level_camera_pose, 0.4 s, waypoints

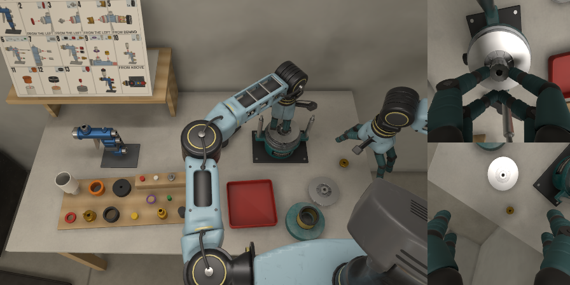R 378 817 415, 0 100 0, -60 0 80, 112, tips 19 -72 128, 19 72 127, -19 72 128, -19 -72 128. L 171 886 563, 0 100 0, -20 0 -98, 21, tips 18 19 130, 19 -18 131, -19 -6 127, -19 5 127. Base. Camera 1032, -4 87 49, 100 4 0
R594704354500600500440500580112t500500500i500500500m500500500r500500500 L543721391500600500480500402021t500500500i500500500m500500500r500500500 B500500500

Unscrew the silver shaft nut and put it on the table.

R595704354500600500441500580111 L543721388500600500543500410006t500483493i500528487m500517490r500484490
